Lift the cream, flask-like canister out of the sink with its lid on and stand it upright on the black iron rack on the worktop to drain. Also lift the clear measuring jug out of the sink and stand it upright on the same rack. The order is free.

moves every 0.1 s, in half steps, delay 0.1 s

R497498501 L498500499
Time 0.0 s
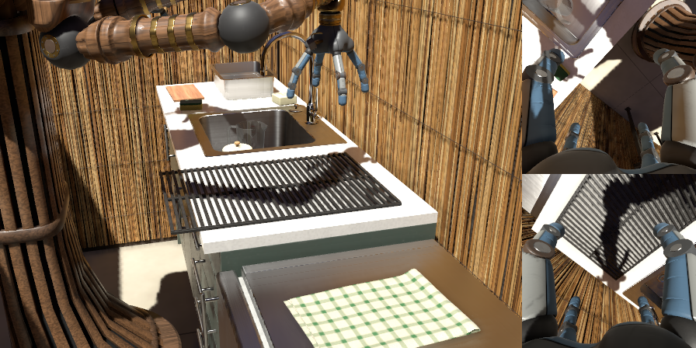C522 R546598645500600500477500597195t500390679i609500679m500609679r391500679e489541558 L394586796500600500523500403195t500610679i610500679m500390679r390500679e464524721

R489504510500498500500t500506500i494500500m500494500r506500500
R476512528500496500500t500512500i489500500m500489500r511500500
R461524550500494500500t500511500i489500500m500489500r511500500
R451532567500490500500t500509500i489500500m500489500r511500500e512518536
R444536577500486500500t500506500i489500500m500489500r511500500e514516546
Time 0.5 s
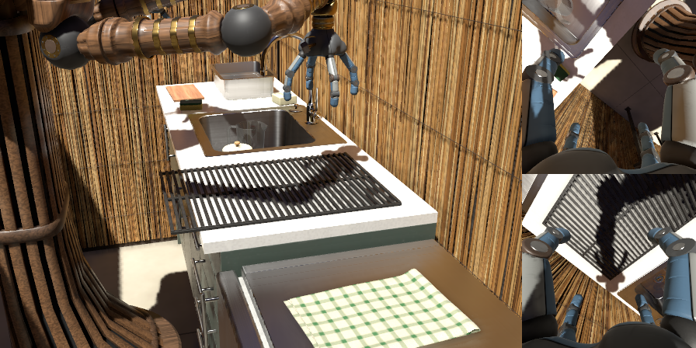C522 R542601651500600500474500597179t500401679i599500679m500599679r401500679e491543561 L394586796500600500523500403195t500610679i610500679m500390679r390500679e464524720

R442536577500486500500t500505500i489500500m500489500r511500500e514518551
R442536577500486500500t500505500i489500500m500489500r511500500 L496498500
R442538577500484500500t500507500i489500500m500489500r511500500
R442538577502482501500t500508500i496500500m500496500r504500500
R443536575502482501500t500508500i496500500m500496500r504500500e509522557 L498500499
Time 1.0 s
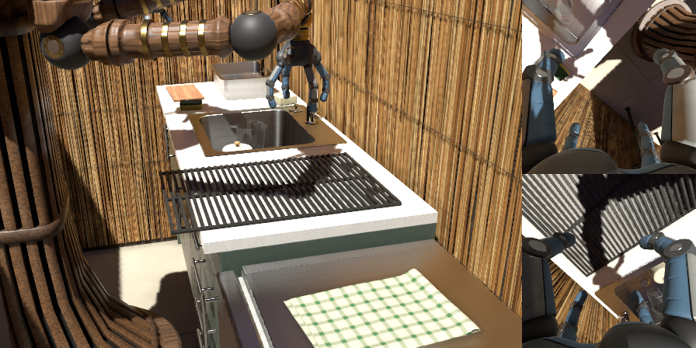C522 R525612675500600499460501591150t500412679i582500679m500582679r418500679e494548574 L394586796500600500523500403195t500610679i610500679m500390679r390500679e464524721

R443536575500482500500t500508500i497500500m500497500r503500500e507518561
R443538575501482498500i485500499m500486499r515500499e506520567
R443540575501482498500t500499500i499500500m500499500r501500500e503526565
R445538576502482501500t500499500i499500500m500499500r501500500e501526573
R445538576502482501500t500501500i506500500m500506500r494500500e498524574
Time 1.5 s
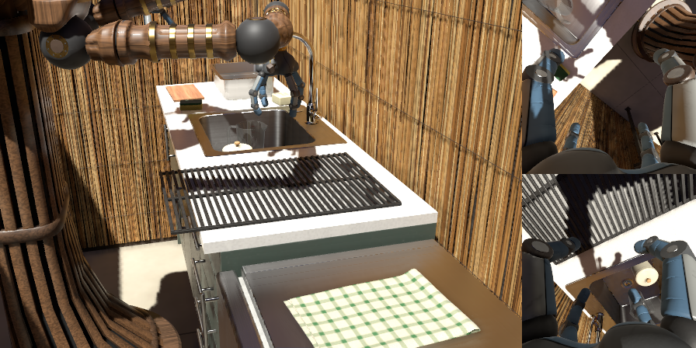C522 R510623696500600499444501583135t500419679i574500679m500574679r426500679e496553591 L394586796500600500523500403195t500610679i610500679m500390679r390500679e464524721

R445540574502482501500e495528573
R445540574503484499500m500502500e492526574
R445542574501484498500e488522576
R446546572501484498500e485530579
R448544573502484501500e482528571
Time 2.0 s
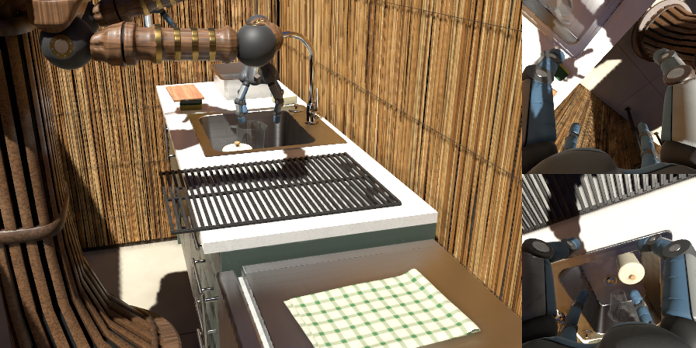C522 R496635718500600499431501573138t500421679i578500679m500578679r422500679e494559612 L394586796500600500523500403195t500610679i610500679m500390679r390500679e464524721

R448552568502486501500
R450556565503486499500
R450560560503488499500
R451564557503492499500e471534566
R456562546501496498500
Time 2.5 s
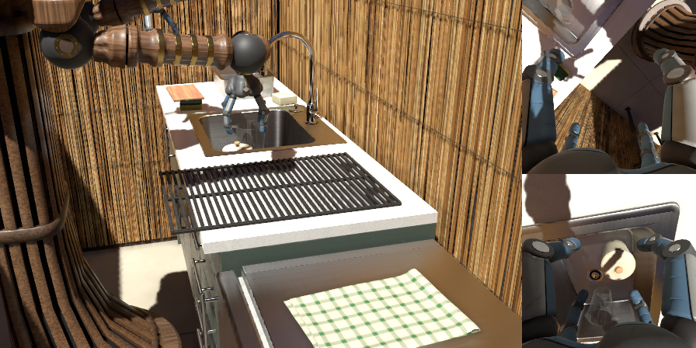C522 R484649735500600499423500564138t500421679i578500679m500578679r422500679e488568631 L394586796500600500523500403195t500610679i610500679m500390679r390500679e464524720

R465554537
R476544524
R482532514
R490518507
hold
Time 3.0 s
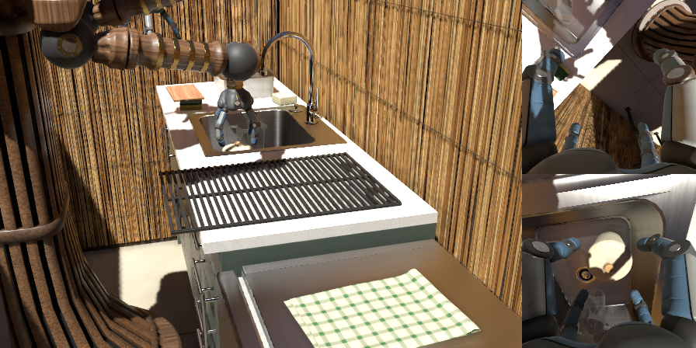C522 R475664745500600499422501563138t500421679i578500679m500578679r422500679e482576642 L394586796500600500523500403195t500610679i610500679m500390679r390500679e464524720

hold
hold
hold
R496496498
R495496496
hold
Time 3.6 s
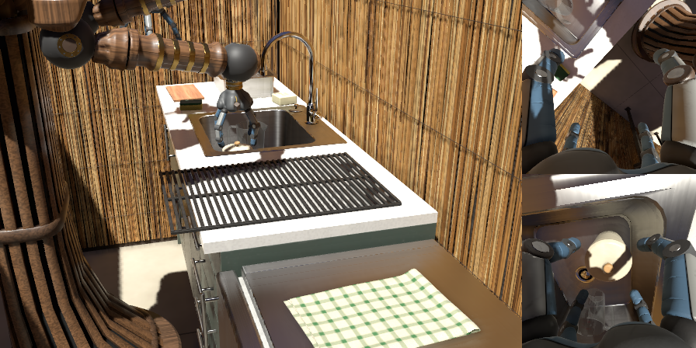C522 R475664745500600500422500563138t500421679i578500679m500578679r422500679e482576643 L394586796500600500523500403195t500610679i610500679m500390679r390500679e464524720

hold
hold
R502518496502498501500t500503500i497500500m500497500r503500500
R504540497t500505500i495500500m500495500r505500500e494520504
R504558497e489528508
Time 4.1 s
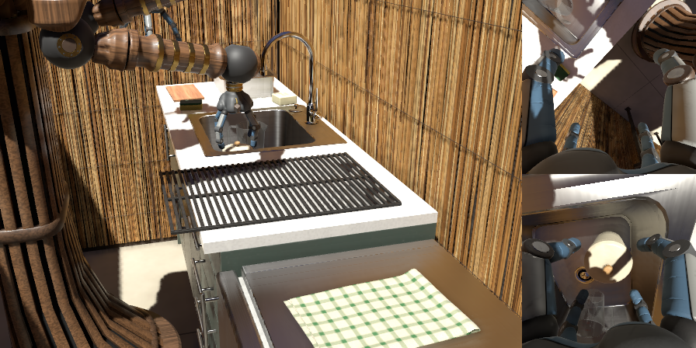C522 R475667745500600500422500562135t500422679i577500679m500577679r423500679e482577642 L394586796500600500523500403195t500610679i610500679m500390679r390500679e464524720

R499564497500500500500t500503500i495500500m500495500r505500500e485536508
R499562497t500504500i495500500m500495500r505500500e484534510
R499548497i495500500m500495500r505500500
R497534496t500504500i495500500m500495500r505500500
R497522496t500504500i495500500m500495500r505500500
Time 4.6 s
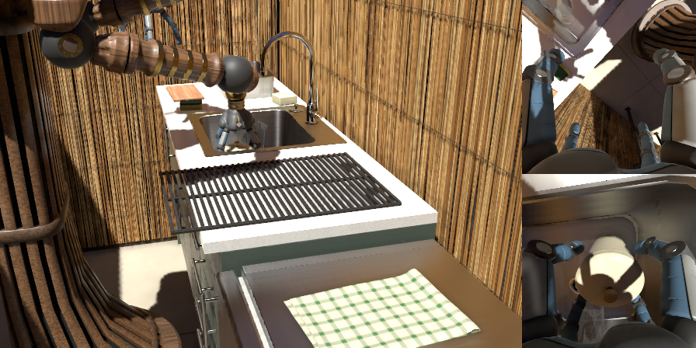C522 R476683745499600500422500562122t500429679i570500679m500570679r430500679e479585644 L394586796500600500523500403195t500610679i610500679m500390679r390500679e464524720

R499512497t500505500i495500500m500495500r505500500
Rt500505500i495500500m500495500r505500500
Rt500505500i495500500m500495500r505500500
Rt500505500i495500500m500495500r505500500
Rt500505500i495500500m500495500r505500500
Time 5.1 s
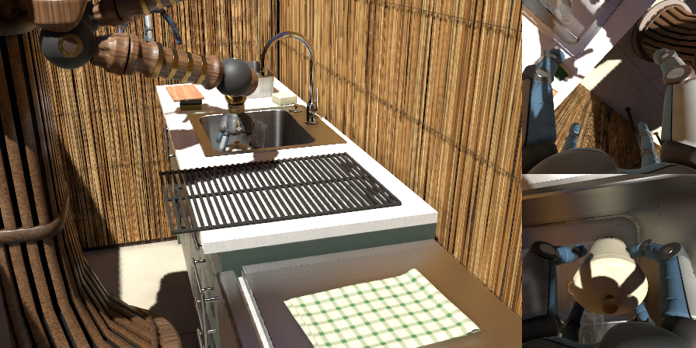C522 R476685745500600500422500562108t500436679i563500679m500563679r437500679e478587644 L394586796500600500523500403195t500610679i610500679m500390679r390500679e464524720

Rt500506500i495500500m500495500r505500500
Rt500506500i499500500m500500499r501500500
Rt500502500m500501500
Rt500506498i491500498m500490498r509500498
Rt500512497i481500496m500480496r519500496
Rt500516495i475500493m500473493r525500493
Rt500516496i476500494r524500494
R498494499m500475494
R498480499r523501494
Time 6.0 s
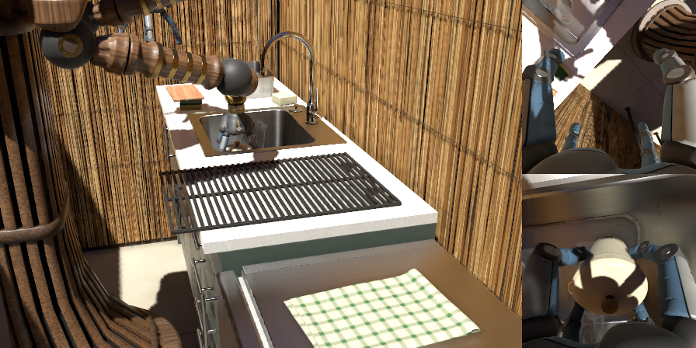C522 R476685745500600500422500562098t500442679i559500678m500560679r441500678e478587644 L394586796500600500523500403195t500610679i610500679m500390679r390500679e464524720

R501462498
R504442497
R506426496e513462500
R509406495e517450497
R512396493e518448491
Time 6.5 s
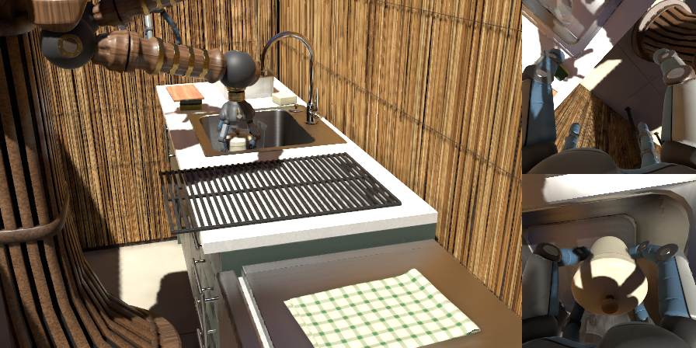C522 R477672745500600500422500562098t500442679i559500679m500560679r441500678e481581643 L394586796500600500523500403195t500610679i610500679m500390679r390500679e464524720

R512392488e517448492
R514392484e517446488
R516394476e517448482
R516398470e517450477
R520404458e519456465
